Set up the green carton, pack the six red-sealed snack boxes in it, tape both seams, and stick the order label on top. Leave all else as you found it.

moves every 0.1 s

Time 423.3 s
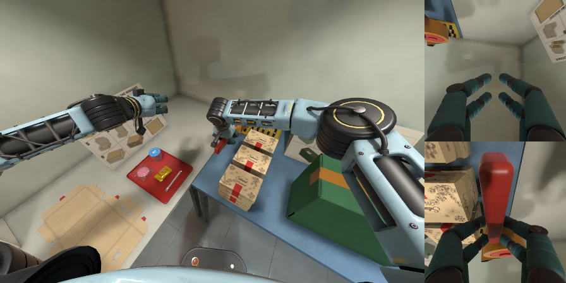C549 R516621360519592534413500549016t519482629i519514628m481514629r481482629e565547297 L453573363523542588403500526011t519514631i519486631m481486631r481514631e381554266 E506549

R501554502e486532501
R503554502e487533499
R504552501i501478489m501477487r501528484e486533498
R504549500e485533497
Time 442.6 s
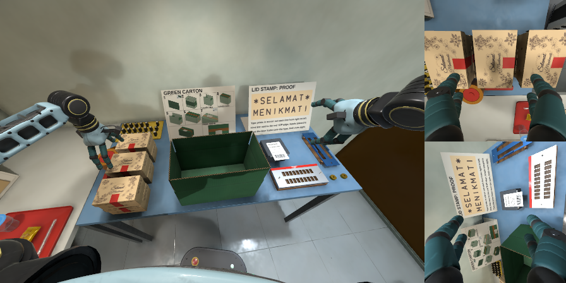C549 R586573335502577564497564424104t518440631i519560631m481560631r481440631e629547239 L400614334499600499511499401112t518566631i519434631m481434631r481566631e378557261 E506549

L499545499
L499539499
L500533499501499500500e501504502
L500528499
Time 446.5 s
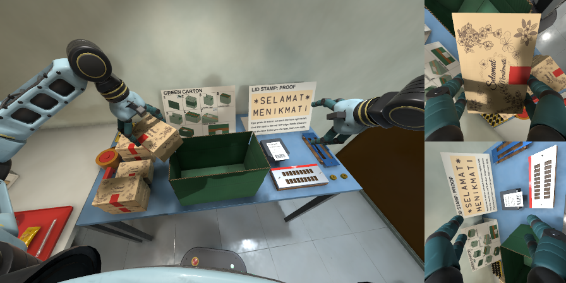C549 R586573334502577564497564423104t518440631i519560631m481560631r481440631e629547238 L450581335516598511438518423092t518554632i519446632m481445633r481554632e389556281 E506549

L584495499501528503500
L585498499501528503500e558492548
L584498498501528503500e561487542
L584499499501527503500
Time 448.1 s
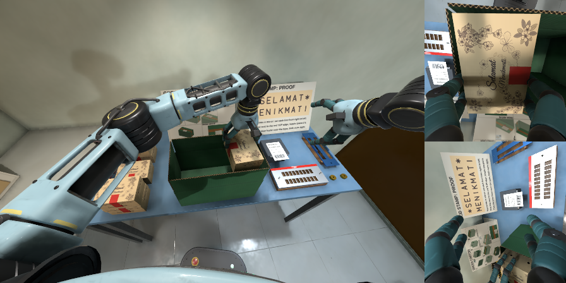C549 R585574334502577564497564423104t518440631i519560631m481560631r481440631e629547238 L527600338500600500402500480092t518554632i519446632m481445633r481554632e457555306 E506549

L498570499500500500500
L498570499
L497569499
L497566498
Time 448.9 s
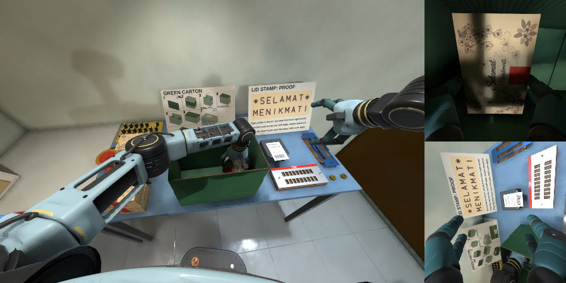C549 R585574334502577564497564423104t518440631i519560631m481560631r481440631e628547238 L526642338499600500402499480092t518554632i519446632m481445633r481554632e460574302 E506549

L498527499t500485502i500524502m500523502r500477502
L498517499t500495501i500508501m500508501r500492501
Lt500501500i500499500m500499500r500501500
Lt500503500i500497500m500497500r500503500
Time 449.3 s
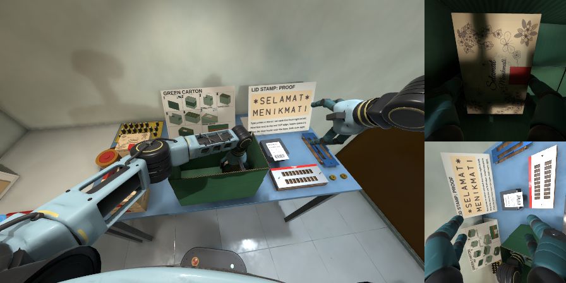C549 R585574334502577564497564424104t518440631i519560631m481560631r481440631e629547238 L526649338500600500402500480095t518556632i519444632m481444632r481556632e461577300 E506549

Lt500504501i500496501m500496501r500504501
Li500498501
hold
hold
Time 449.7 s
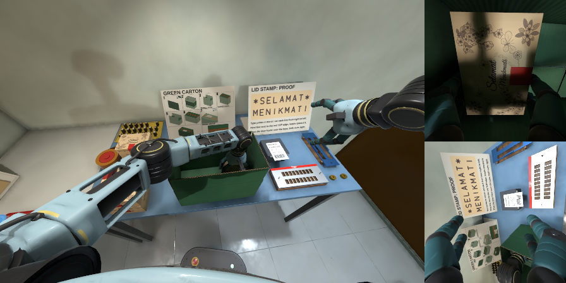C549 R585574334502577564497564423104t518440631i519560631m481560631r481440631e628547238 L526649338499600500402499480104t518561632i519440632m481439633r481561633e462577300 E506549

Lt500503499i500497499m500497499r500503499
Lt500499500i500504501m500503501r500497501
Lt500494501i500511502m500510502r500490502
Lt500489502i500518503m500517503r500483503
Li500515503m500515503r500485503
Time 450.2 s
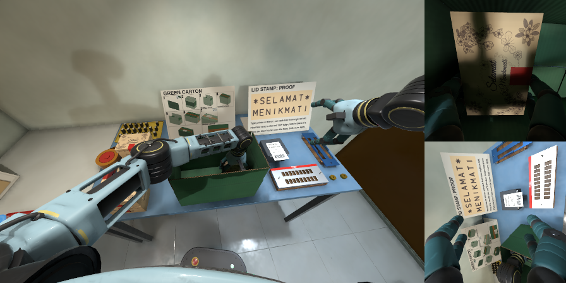C549 R585574334502577564497564423104t518440631i519560631m481560631r481440631e628547238 L526650338499600500402499480098t518558633i519444633m481443633r481558633e461577300 E506549

Lt500495501i500510502m500509502r500490502
Lt500499501i500505501m500504501r500495501
Lt500501500i500502500m500501500r500498500
Lt500501500i500500501m500499500r500499500
L497500499t500501500i500499500m500498500r500501500
Lt500501500i500498500m500498500r500501500
Li500501500
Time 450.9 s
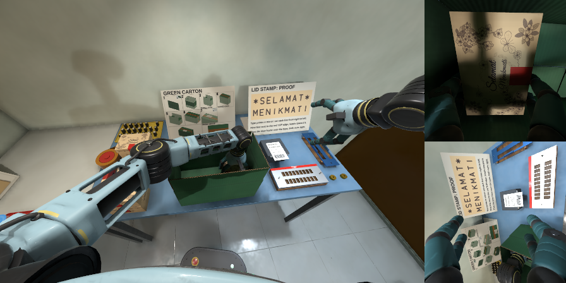C549 R585574334502577564497564424104t518440631i519560631m481560631r481440631e628547238 L526650338500600500402500480104t518561632i519440632m481439633r481561632e461578300 E506549

Lt500498500i500505501m500505501r500495501
Lt500495501i500510502m500509502r500491502
Lt500494501i500511502m500510502r500490502
Lt500496501i500508502m500507502r500493502
L498491499t501500500i500502501m500501500r500498501
L498476499t500502500i500500501m500499500r500501500
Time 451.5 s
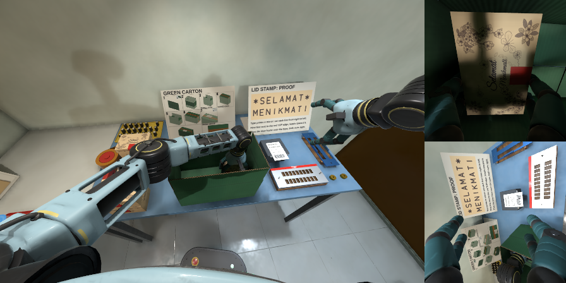C549 R585574334502577564497564423104t518440631i519560631m481560631r481440631e628547238 L526649338500600500402500480100t519559632i519442633m481441633r481558633e461577300 E506549

L496455499i500499500m500498500r500502500
L491437498t500501499i500499499m500498499e480474514
L487425497t500503499i500495498m500497498r500504498e478468515
L499502499500500500500e503501499
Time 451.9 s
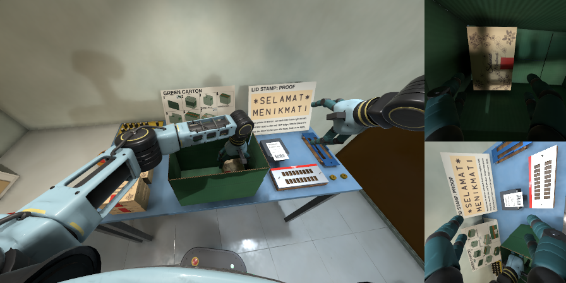C549 R585573334502577564497564424104t518440631i519560631m481560631r481440631e629547238 L523629338500600501402500480105t518561632i519440632m481439632r481561632e455570304 E506549

hold
hold
L502510499m500499500
hold
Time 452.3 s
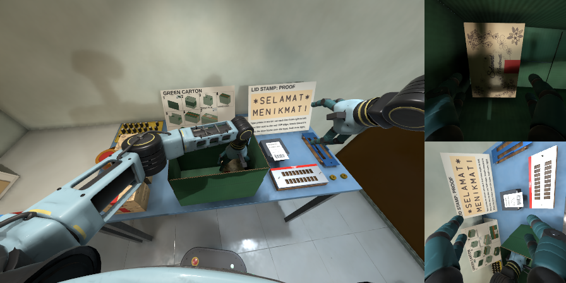C549 R585574334502577564497564423104t518440631i519560631m481560631r481440631e628547238 L525639338499600500402499480109t518563631i519438631m481438631r481563631e457573303 E506549

L498498498
L492465497
L483419496500500499500
L476393495500499499500
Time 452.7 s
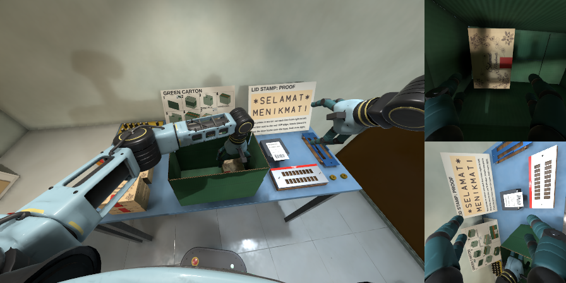C549 R585574334502577564497564423104t518440631i519560631m481560631r481440631e628547238 L522625337501600501402501480109t518563631i519438631m481437631r481563631e454570304 E506549

L472396494500498500500e471457512
L467418491500495500500
L460437489499490501500t500501500i500499500m500499500r500501500
L447456486499484501500e450473500
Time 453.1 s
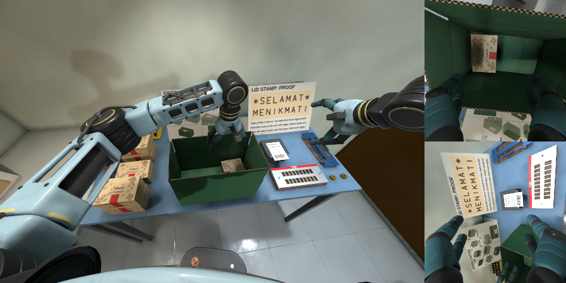C549 R585574334502577564497564424104t518440631i519560631m481560631r481440631e629547238 L512598335501600501404502473110t518563631i519437631m481437631r481563631e442559308 E506549

L436472482499479501500i500499500m500499500e437479494
L425485478498474500500i500499500e428485487
L418494475498471500500t500501500i500499500m500499500r500501500
L415498474498469500500i500499500
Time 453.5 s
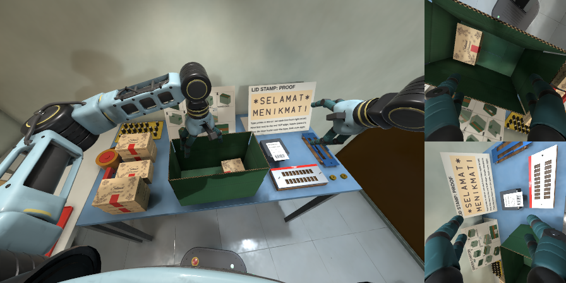C549 R586574334502577564497564424104t518440631i519560631m481560631r481440631e629547238 L488593328502600502415502447112t518564631i519436631m481436631r481564631e420554304 E506549

L415500474498468501500t500501500i500499500m500499500r500502500
L415500474498468501500t500501500i500499500m500499500r500501500
L415501474498468501500t500501500i500499500m500499500r500501500
L415503474498468501500
